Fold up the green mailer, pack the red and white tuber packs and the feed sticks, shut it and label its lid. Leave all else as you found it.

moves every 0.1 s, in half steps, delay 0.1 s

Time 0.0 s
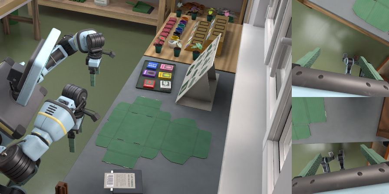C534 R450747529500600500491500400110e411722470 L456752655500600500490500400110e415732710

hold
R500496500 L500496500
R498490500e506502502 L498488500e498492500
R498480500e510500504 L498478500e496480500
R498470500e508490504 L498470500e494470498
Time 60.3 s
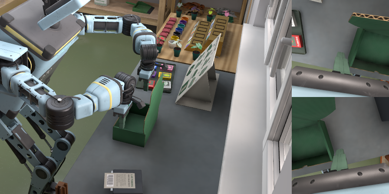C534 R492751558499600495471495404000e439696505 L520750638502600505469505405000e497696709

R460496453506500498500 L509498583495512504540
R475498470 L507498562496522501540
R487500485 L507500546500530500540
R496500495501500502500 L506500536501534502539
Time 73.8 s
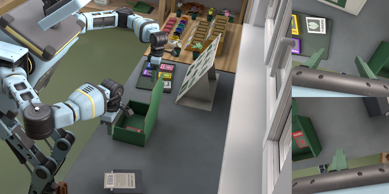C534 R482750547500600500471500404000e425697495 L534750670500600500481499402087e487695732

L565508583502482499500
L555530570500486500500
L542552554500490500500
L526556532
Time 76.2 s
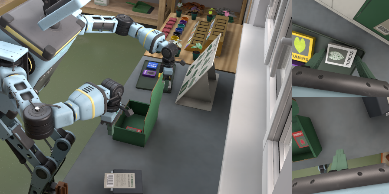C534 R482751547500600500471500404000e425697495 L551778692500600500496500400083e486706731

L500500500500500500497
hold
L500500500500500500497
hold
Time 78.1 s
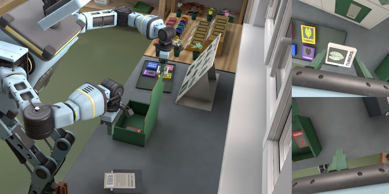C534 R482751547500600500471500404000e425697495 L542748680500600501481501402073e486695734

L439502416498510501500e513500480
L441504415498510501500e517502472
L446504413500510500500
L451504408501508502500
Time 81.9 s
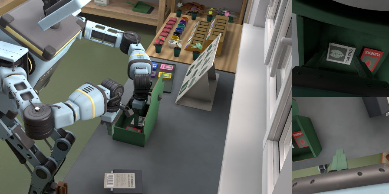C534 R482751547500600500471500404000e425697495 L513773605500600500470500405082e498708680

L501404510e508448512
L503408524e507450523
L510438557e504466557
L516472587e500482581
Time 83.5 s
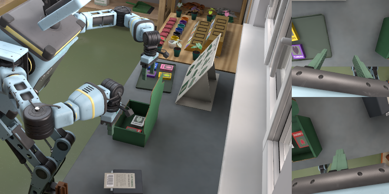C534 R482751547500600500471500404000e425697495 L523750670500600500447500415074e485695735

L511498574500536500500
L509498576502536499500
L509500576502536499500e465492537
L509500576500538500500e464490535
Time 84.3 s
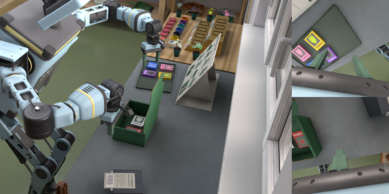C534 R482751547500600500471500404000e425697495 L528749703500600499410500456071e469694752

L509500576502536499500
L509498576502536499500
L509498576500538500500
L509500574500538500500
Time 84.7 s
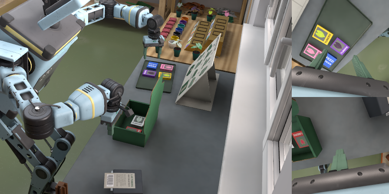C534 R482751547500600500471500404000e425697495 L530749720500600500402500483071e462694757

L508500573502536499500
L509500568502536499500
L506504552500536500500
L505510540500534500500
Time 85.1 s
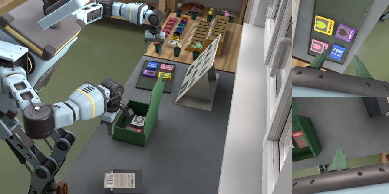C534 R482751547500600500471500404000e425697495 L532749736500600500401500510071e458694759

L506530542500524500500
L505552548500512500500
L503554534
L502542514
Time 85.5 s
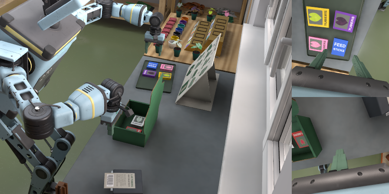C534 R482751547500600500471500404000e425697495 L533757745500600500403500525071e457695760

L502524501
hold
hold
hold
L500512500
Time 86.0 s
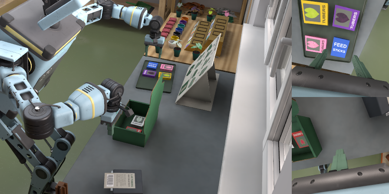C534 R482751547500600500471500404000e425697495 L533762746500600500403500525071e458696760

L502524501
L504536501
L504544501502498499500e511500495
L502544501e509502493
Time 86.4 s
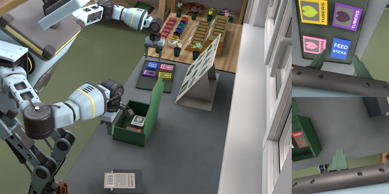C534 R482751547500600500471500404000e425697495 L534767746500600500403500525071e459697759

L502538499
L500538500
L500530500
L500514500
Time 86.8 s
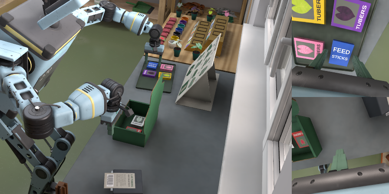C534 R482751547500600500471500404000e425696495 L534776746500600500403500524071e461699758

hold
L500500500
L500500500500500500497
hold
hold
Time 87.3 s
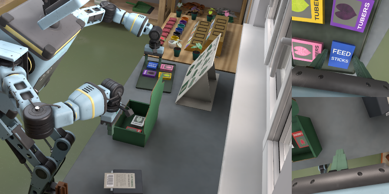C534 R482751547500600500471500404000e425696495 L534778746500600500403500524070e461699758

L500500500500500500497
hold
L500500500500500500497
hold
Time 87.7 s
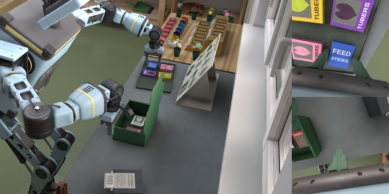C534 R482751547500600500471500404000e425696495 L534778746500600500403500524065e461699758

L500500500500500500497
hold
L500500500500500500497
hold
hold
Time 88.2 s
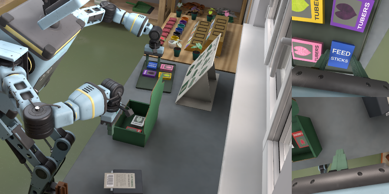C534 R482751547500600500471500404000e425696495 L534778746500600500403500524057e461699758

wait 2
L499482498500494500500
L499462498500488500500
L500438500500480500500
L500420500500470500500
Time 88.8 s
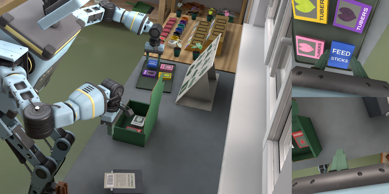C534 R482751547500600500471500404000e425696495 L534772746500600500402500518057e460698758

L499408490498466501500
L496412478498466501500
L493432462500464500500
L493456446500464500500
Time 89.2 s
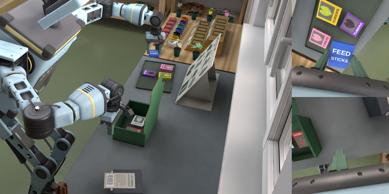C534 R482751547500600500471500404000e425696495 L533753743500600500400500492057e458694760

L493476431501464502500
L490488422501464502500
L489496412500464500500e521498488
L487500404500464500500e525494485
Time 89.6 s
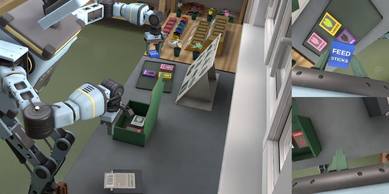C534 R482751547500600500471500404000e425696495 L531748727500600501406500465057e460694758

L486500400498464501500
L488500399498464501500
L489502401500464500500
L486502400500464500500
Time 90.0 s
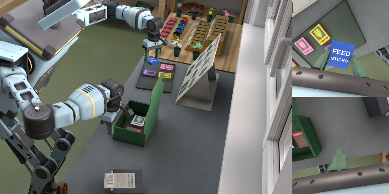C534 R482751547500600500471500404000e425697495 L528748705500600500419500441057e467694754

L486500400498464501500
L488500399498464501500e546498456
L488500399500464500500e547496451
L487500402500464500500e547500445
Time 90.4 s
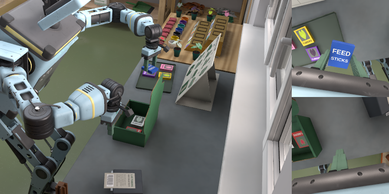C534 R482751547500600500471500404000e425697495 L525748683500600500438500422057e476694745

L486502406500464500500e546502441
L487502410498464501500e540504443
L488502412498468501500e537502442
L489502410500474500500
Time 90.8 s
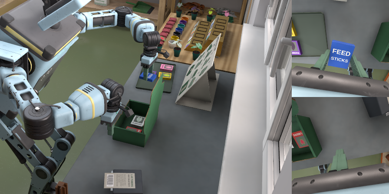C534 R482750547500600500471500404000e425697495 L522749662500600500461500408057e486695733

L485508404500484500500
L484508401
L484510399
L483512397e526504409
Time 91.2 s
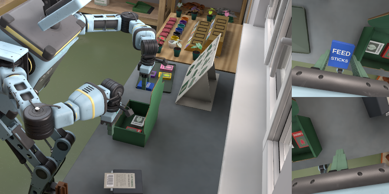C534 R482751547500600500471500404000e425697495 L519750641500600500470500405057e494696717

L481512397e521502407
L482512399e514506411
L483514403e508510412
L485512411e503508416
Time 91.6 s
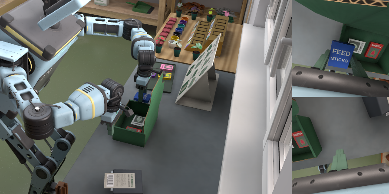C534 R482751547500600500471500404000e425697495 L515753618500600500470500405057e499697697

L487508431e500504434
L491504453e498500457
L498502478
L500500494
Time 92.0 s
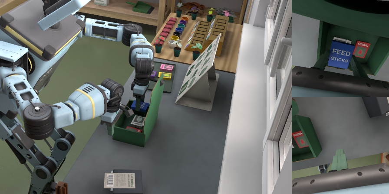C534 R482751547500600500471500404000e425697495 L512755605500600500470500405057e499698682

hold
hold
L500518500
L500538500
L501558502
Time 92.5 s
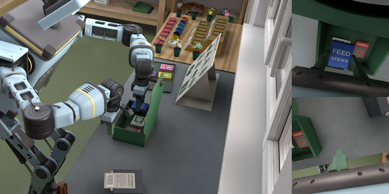C534 R482751547500600500471500404000e425697495 L513756605500600500470500405057e499699681

L500566500
L500558500
L500542500
L500532500
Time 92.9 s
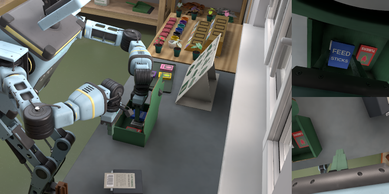C534 R482751547500600500471500404000e425697495 L513769605500600500470500405057e498706680

L500526500500500500509
L501516502
hold
hold
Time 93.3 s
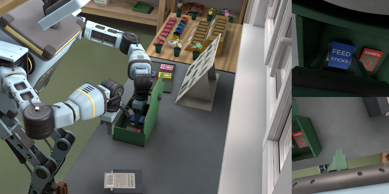C534 R482751547500600500471500404000e425697495 L513775605500600500470500405066e498709680

hold
hold
L500482500e504484499
L500458500
L500432500
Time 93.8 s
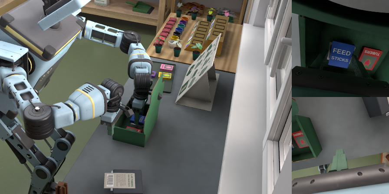C534 R482751547500600500471500404000e425697495 L513772605500600500470500405066e498708680

L499412498500500500460
L502398499500500500460
R501500502 L502394501500500500460e504442501
R502500516506500498500 L503394503500500500460e502438501
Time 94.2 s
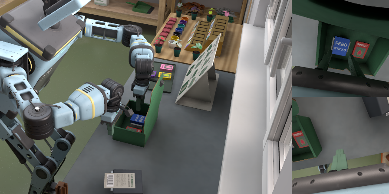C534 R482751547500600500471500404000e425697495 L513752605500600500470500405039e499699681

R505502534512500497500 L503394503500500500468e500444500
R508504556519500495500e508508506 L505394503e498446494
R510504578527500492500e511512509 L505392503e498444494
R513504590530500489500 L505394503e493444491
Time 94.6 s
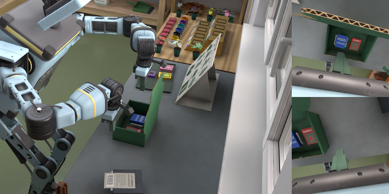C534 R484751557503599511471512405000e427698496 L514728606501600500470500405000e499686681

R514504594532500489500 L509398502501502502500e487434491
R515502596535500490500 L527404494e483430476
R512502592533500491500 L553420487e481444455
R510506572528498490500 L571454480
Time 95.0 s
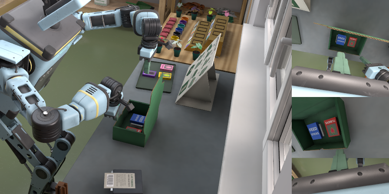C534 R487752578510593535473536411000e430703499 L519706605500600500469500405000e497672678

R508510550523500492500 L577488478
R508516535515500496500 L559512481
R506524527 L536526488
R504532520 L518534497
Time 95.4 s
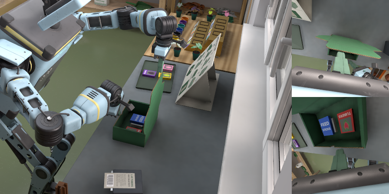C534 R488754588514587548475550417000e432710502 L532704601499600500469500405000e493669665

R502538514 L506534500
R503536510 L502520499
R501532504
R501522502
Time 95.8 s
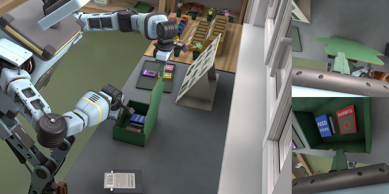C534 R489761591515586548475550417000e433714504 L534709601500600500470500405000e494672664

R501522502
hold
hold
L475510507
L444510516e515502560
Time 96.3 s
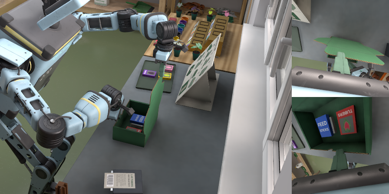C534 R489761591515586548476551417000e433714504 L533709601500600500470500405000e494672664

L429516522e515502567
L427522523
L438530517
L452536514
